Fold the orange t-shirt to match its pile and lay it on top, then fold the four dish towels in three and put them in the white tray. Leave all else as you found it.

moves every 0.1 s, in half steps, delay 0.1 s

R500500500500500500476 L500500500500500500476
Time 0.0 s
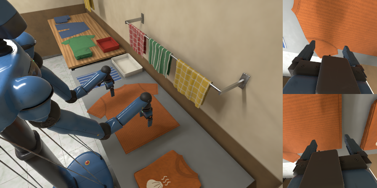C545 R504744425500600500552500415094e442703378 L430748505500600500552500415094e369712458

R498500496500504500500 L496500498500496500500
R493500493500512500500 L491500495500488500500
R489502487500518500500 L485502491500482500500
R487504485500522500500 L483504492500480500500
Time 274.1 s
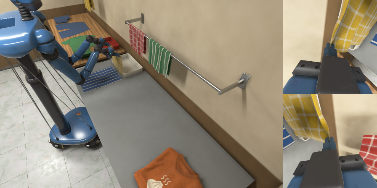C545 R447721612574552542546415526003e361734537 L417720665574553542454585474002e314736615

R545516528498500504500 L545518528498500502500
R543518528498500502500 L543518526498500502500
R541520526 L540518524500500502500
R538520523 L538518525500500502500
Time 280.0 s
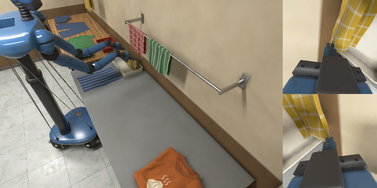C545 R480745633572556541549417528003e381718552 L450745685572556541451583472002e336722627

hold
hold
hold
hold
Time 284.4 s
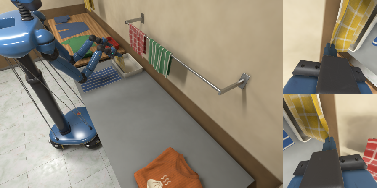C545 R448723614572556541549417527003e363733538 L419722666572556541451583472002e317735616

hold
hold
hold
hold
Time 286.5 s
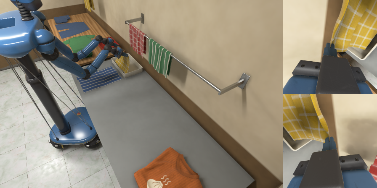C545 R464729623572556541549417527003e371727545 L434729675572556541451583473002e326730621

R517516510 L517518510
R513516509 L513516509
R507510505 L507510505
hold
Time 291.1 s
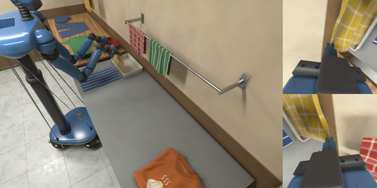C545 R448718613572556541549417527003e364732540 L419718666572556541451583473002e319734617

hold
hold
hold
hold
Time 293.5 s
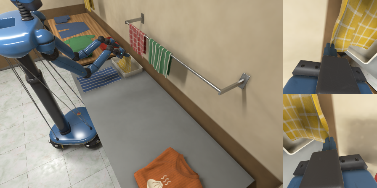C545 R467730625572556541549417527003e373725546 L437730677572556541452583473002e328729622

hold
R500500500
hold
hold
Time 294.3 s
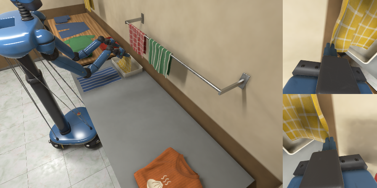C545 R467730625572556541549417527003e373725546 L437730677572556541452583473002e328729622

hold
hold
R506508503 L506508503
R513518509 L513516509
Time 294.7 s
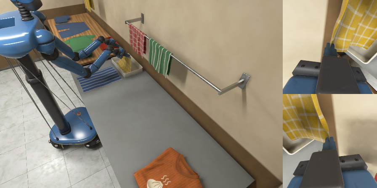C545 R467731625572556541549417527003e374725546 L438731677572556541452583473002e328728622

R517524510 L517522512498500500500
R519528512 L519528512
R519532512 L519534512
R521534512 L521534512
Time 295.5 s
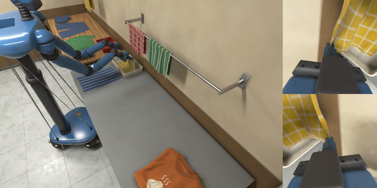C545 R476745631572556541549417527003e379720550 L447745683572556540451583472002e333724625

R515534511 L517534508
R513528509 L515528507
R507516505 L506516503
hold
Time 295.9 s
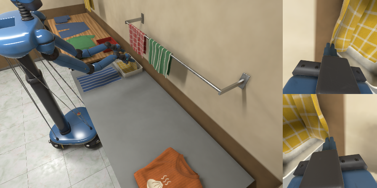C545 R480752633572556541549417527003e381717552 L450752685572556540451583472002e336722627

R498500498
hold
L500498500
hold
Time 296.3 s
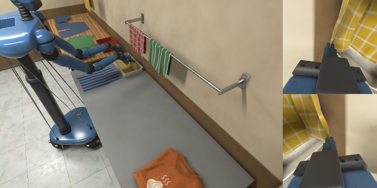C545 R480753633572556541549417527003e381718552 L450752685572556540451583472002e336722627

hold
hold
hold
hold
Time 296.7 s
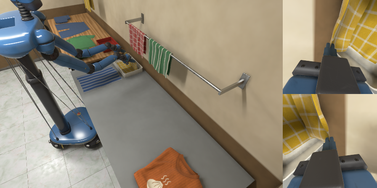C545 R480753633572556541549417527003e381718552 L450753685572556540451583472002e336722627

hold
hold
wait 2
R489498493498502502500 L489500493498500504500
R479498488497502506500 L479500486497502508500
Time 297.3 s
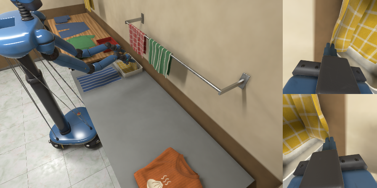C545 R480753633572556540549417527003e380718552 L450752685572557540451582472002e335723626

R472500485495500509500 L472502483495502511500
R470500481493498511500 L470502481493500511500
R468506479491500513500 L468504481493500513500
R468510479491500515500 L466510479493500515500
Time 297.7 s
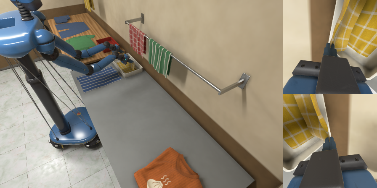C545 R473753629568563538555422531003e377722549 L444753681568564537445577469002e332725625

R466518479492500517500 L466518479492500517500
R466524477490500517500 L466526477490500519500
R466530479490500517500 L466530479490500519500
R470532481490500519500 L468532481490500519500
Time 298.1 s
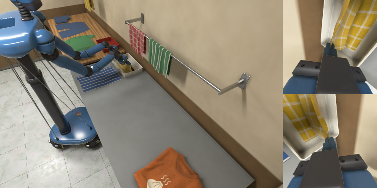C545 R465757624559574533564432536003e375724547 L436758676559574533435567464002e330727623

R472534483490500519500 L472534483490500519500
R474536484488500519500 L474536484490500519500
R479538486490500519500 L479536488490500517500
R483536488492500517500 L483538490490500517500
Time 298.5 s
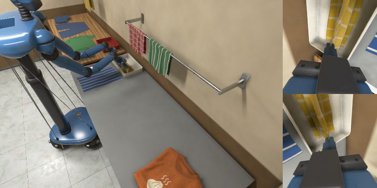C545 R459765621548584526573446541003e376723548 L430765673547584527427554459002e331727623

R485538489491500515500 L485538491491500515500
R487536493493500513500 L487536491493500513500
R489532495493500511500 L489532493495500511500
R491528495495500509500 L491528495495500509500
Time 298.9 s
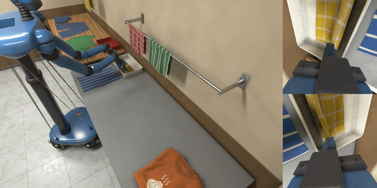C545 R456774618538590521578456544003e378721549 L427774671538590521421543456002e333725624

R496516496 L496516496
hold
R498500500
hold
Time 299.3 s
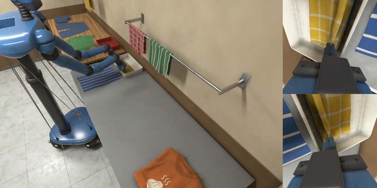C545 R456777618536591520580459545003e378721549 L426777670535591520420541456002e333725624

L500500500
hold
R502492502500500498500 L502494502502500498500
R506482503501500494500 L504482504504500496500
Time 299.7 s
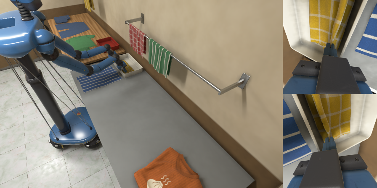C545 R456776618536591520579459545003e378721549 L427777670536591520420541456002e333725624

R509474505505500491500 L509472505505500493500
R511468507507500489500 L511468507505500489500
R515466507507500489500 L513466509505500487500
R515464509507500487500 L515464511507500487500
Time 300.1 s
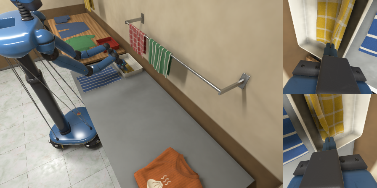C545 R458770620543587524576451543003e377722549 L429770672543587524424549457002e332726624

R517462510507500487500 L517464512509500487500
R519460512509500485500 L519462512509500485500
R523458514509500485500 L521458514508500483500
R524456516508500483500 L524454516510500483500
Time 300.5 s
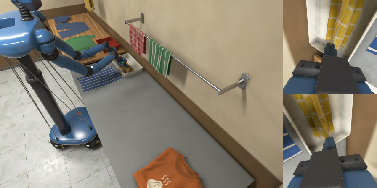C545 R463761622552580529570440540003e377723548 L433761675552580529430560461002e331726624

R528454517510500483500 L526454516510500483500
R530458517510500483500 L528460517510500483500
R532466519510500483500 L532468519510500481500
R532476521510500483500 L534476521510500481500
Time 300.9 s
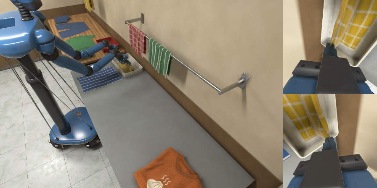C545 R469752626562570535561429534003e378722549 L440753679562570535439571466002e332725624

R534484521510500483500 L534482521510500483500
R534490521508500483500 L534486521508500483500
R530494517507500485500 L530494517507500485500
R519500512507500489500 L519504512507500489500
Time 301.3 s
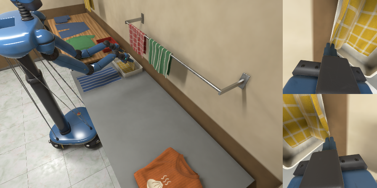C545 R477750631570560539552420530003e380719551 L447750683570560539448580471002e334723626

R513510507505500493500 L513510507505500493500
R507516505502500496500 L506516503502500496500
R502516502 L502516502
R498516500 L498516500
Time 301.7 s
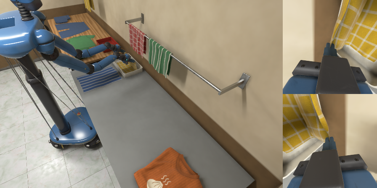C545 R479753632572557540549418528003e380718552 L449753685572556540451583473002e335723626

R496514498 L498512498
R494510497500500502500 L494512497500500502500
R496506496 L494508497
R498502496
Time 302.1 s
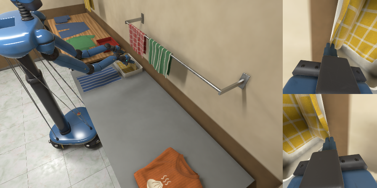C545 R478756632572557540550418528003e380719551 L448756684572557540450582473002e334724626

hold
hold
hold
hold
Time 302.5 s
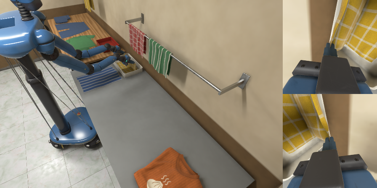C545 R478756632572557540550418528003e380719551 L448756684572557540450582473002e334724626

hold
hold
hold
hold
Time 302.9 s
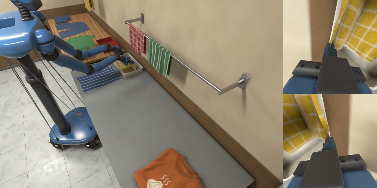C545 R478756632572557540550418528003e380719551 L448756684572557540450582473002e334724626

hold
R489504495498500504500 L491502493498500504500
R481506488495500507500 L481506486495500507500
R476510484495500509500 L476508484495498509500
R474512484493500511500 L474512484493498511500
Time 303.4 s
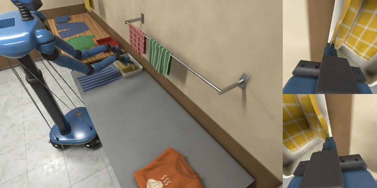C545 R475757630569561539553421530003e378721550 L446757682569561539447580470002e333725625

R472518483491500515500 L472516483491500515500
R470522481492500517500 L470522481492500517500
R470526481490500519500 L468528481490500519500
R468530481488500519500 L468532481488500519500
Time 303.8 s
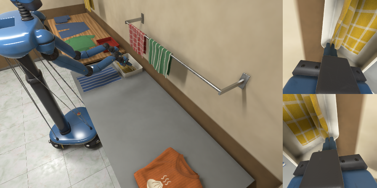C545 R469761626562571534562429534003e377723548 L439761678562570535439571465002e331727623

R468532481488500519500 L468530481488500519500
R470532481490500519500 L470530481488500519500
R472530483490500519500 L472530483490500519500
R474530482490500519500 L474530482490500519500
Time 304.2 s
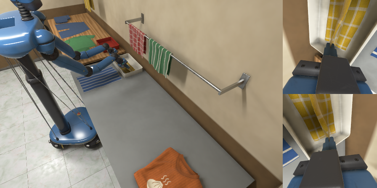C545 R462769622551582528571442540003e377723548 L432768674551582528429558460002e331727623

R476528484492500517500 L476528484490500517500
R479526488491500515500 L479528488491500515500
R481524490493500513500 L481526490493500513500
R485520491495500511500 L485520491495500511500
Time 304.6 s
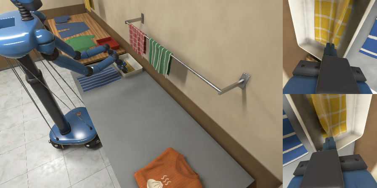C545 R457775619540589522578454544003e377722549 L427775671540589523423546456002e332726624

R491512495497500506500 L491510495497500506500
R498502498
hold
hold
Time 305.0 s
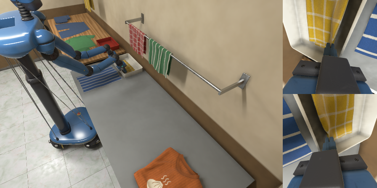C545 R455777618536591520579458544003e378722549 L426777670536591521421542455002e332726624

hold
R500502500500500500514 L500502500500500500514
R500504500 L500506500
R500504500
hold
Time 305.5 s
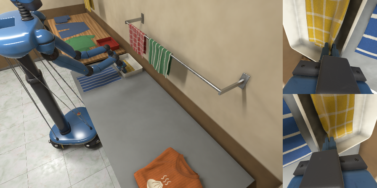C545 R455778618536591520579458544017e378722549 L426778670536591521421542455016e332726624

hold
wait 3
R496492496 L496492496
R491482495 L493484495
R489476495 L491478495
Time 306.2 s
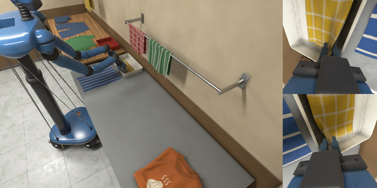C545 R455777617536591520579458544017e377722548 L425777670536591521421542455016e331726624

R489472495 L487472493
R487468493500500498500 L487468493
R487462491 L487464491
R487458489 L485460491502500498500
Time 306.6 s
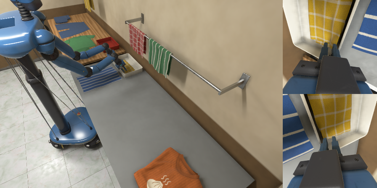C545 R452770616537591520579458544017e375725547 L423770668536591521421542455016e329728622

R485456489502500498500 L485456489
R483456490504500496500 L485454489502502496500
R485454489502500496500 L485454491502502496500
R485458491502500496500 L485458491502500496500
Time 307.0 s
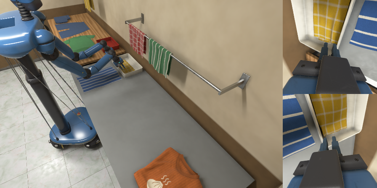C545 R449760614539589522578455544017e372727544 L420760666539589522422545456016e326730621

R487464493502500496500 L487462493502500496500
R494478497 L493478495502500498500
hold
hold
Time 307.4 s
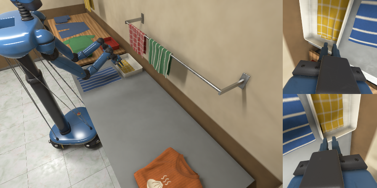C545 R447754613541588523577453543017e371728544 L417754665541588523423547457016e325731620

hold
R481502486500500502533 L479502486498500502533
R457504470499500506500 L455504470497500506500
R442506459495500509500 L444506459497500508500
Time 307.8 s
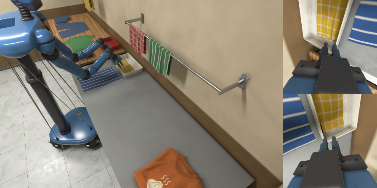C545 R444755611540589522578454544017e368730541 L414755663540589522422545456016e322732619

R438508456495498509500 L438508456497500508500
R435512452495498509500 L433512454495498509500
R431514450495500509500 L429514452493498509500
R427516449495500511500 L425516449493500511500
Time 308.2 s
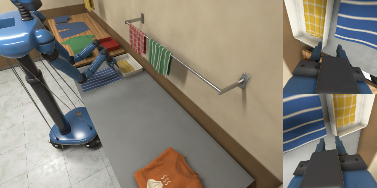C545 R430756600534592520580461546049e360736533 L400757653534592519420539454049e312737613

R423518447493500511500 L423516445495500511500
R421518447493500511500 L421518445495500511500
R419520445495500511500 L419520445493500511500
R421522445495500511500 L421522445493500511500
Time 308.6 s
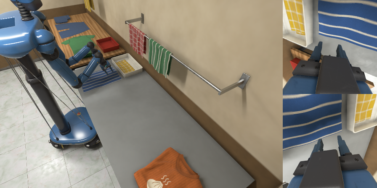C545 R412760589527595516582469547050e349740523 L383761641527595516417531453049e298741606

R423524447493500511500 L423524447495500511500
R425526449493500511500 L423526449495500511500
R427526451495498509500 L427526451495498509500
R431524454497498508500 L431524452495498509500
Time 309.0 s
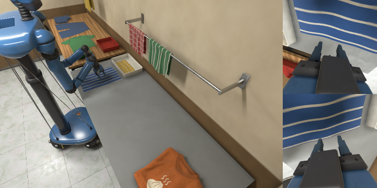C545 R395766577520597512584477549050e339742510 L365766629520597512416523452049e282742601

R436524458497500508500 L436524456495500509500
R442522463495500507500 L444522463495500507500
R453520468497500506500 L453520470496500504500
R474512482 L472512483
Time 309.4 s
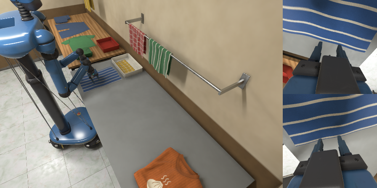C545 R381771568515598509585483550050e332742499 L351771620515599509415517450049e269741598

L491504495498500502500
R500500500
hold
hold
